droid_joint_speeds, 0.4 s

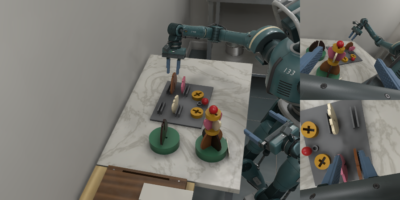R joints 55 65 -33 99 -91 99 -29, 470 -357 166, 19 28 -94, 83 -55 0, 37. L joints 20 37 31 119 -59 90 -18, 360 256 318, 27 -96 -7, -94 -28 18, 110. Torso joints 383. Base. Camera 931 1029 1206, -18 -75 -64, -96 29 -7

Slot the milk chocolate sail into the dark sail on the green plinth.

[-0.37, 0.44, 0.12, 0.00, 0.23, -0.27, -0.33, 0.67, 0.00, 0.00, 0.00, 0.00, 0.00, 0.00, 0.00, 0.00, 0.000, 0.000, 0.000, 0.000]
